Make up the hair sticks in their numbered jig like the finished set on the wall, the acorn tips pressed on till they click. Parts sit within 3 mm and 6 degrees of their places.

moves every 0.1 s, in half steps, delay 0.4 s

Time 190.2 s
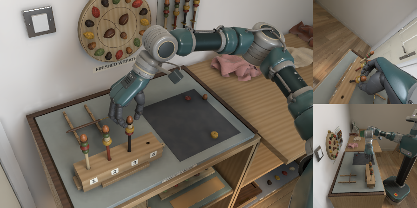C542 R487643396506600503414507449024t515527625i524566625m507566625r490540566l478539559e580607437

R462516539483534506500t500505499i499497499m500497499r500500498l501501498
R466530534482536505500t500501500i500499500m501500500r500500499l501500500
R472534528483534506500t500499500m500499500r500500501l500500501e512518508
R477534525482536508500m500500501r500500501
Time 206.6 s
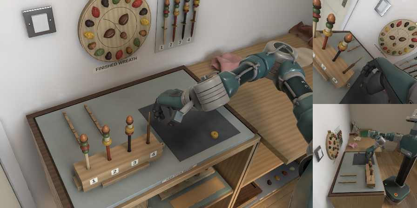C542 R513663412496600509432491573020t515529624i524564625m506564626r490540566l479539559e596625443

hold
hold
hold
hold
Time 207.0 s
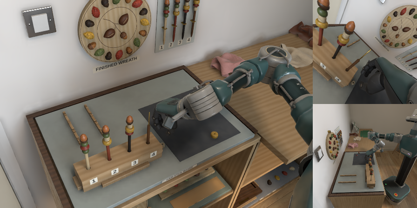C542 R513669412497600507436493577020t515529624i524564625m506564626r490540566l479539559e595627443

Rt500497501i499504501m500498498
Rt500486502i498517503m499488489
Rt500472502i496530502m499481471
Rt501466499i494533498m500481461
Rt501471496i493525495m501493465
Rm501498481
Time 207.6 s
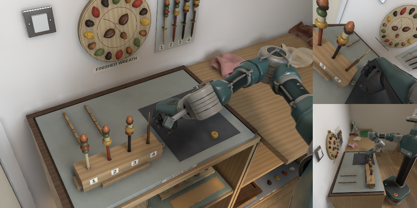C542 R513669412497600507436493577024t514526625i523570627m506560622r490540566l479539559e595627443

Rm500499491
Rm500500495
Rm500501496
hold
